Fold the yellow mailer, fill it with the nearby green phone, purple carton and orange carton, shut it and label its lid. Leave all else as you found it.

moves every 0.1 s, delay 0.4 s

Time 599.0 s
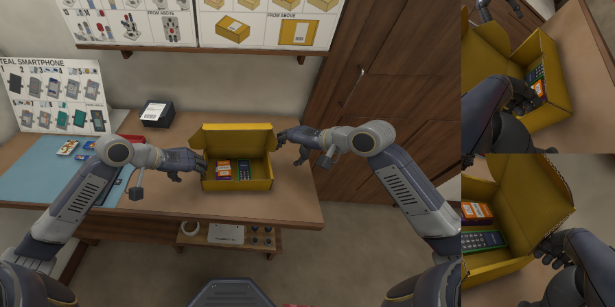C550 R547615348485598515430479568061t515509624i522586625m504585625r487585621l473587609e612599264 L467627333509598520404513477061t515491624i521415625m504415625r488415622l472413610e394610263 E500550

hold
hold
hold
R499501500 Li500502500
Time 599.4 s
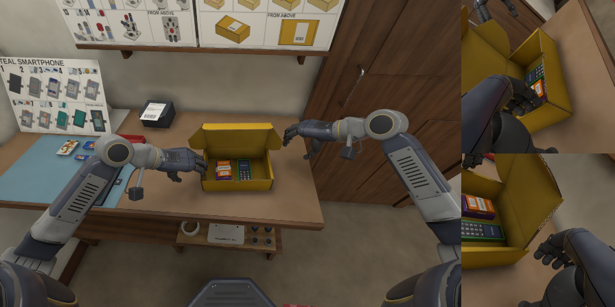C550 R552614351483598513424479561060t515509624i521585626m504585625r487585621l473587609e612598266 L467627333509598520404514477061t515491624i521415625m504415625r488415622l472413610e394610263 E500550

R499502500
R500501501
hold
Lm501502503
R499500501 L496513499
R501497507 L490500495495499505500m501502504
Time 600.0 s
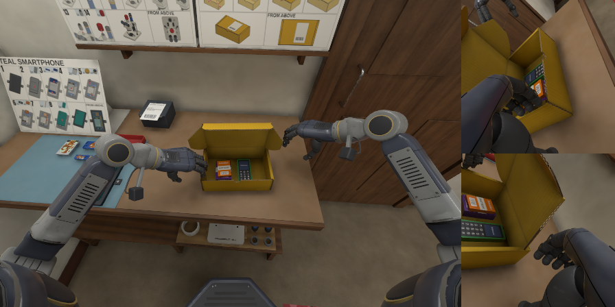C550 R552615351484598513424479561060t515509624i521585626m504585625r487585621l473587609e612598265 L467627333509598520404514477060t515491624i521416625m504415625r488415622l472413610e394610263 E500550

R502494513500501500500 L482485492495498505500
R498491514501502502500 L473476500494495503500m502506501
R494489511501503503500 L467473510492492500500i500499500m500501498
R492488511501504503500 L467475517492490499500m499499497e487476513
R491489512502504504500 L470477521493489498500e489477513
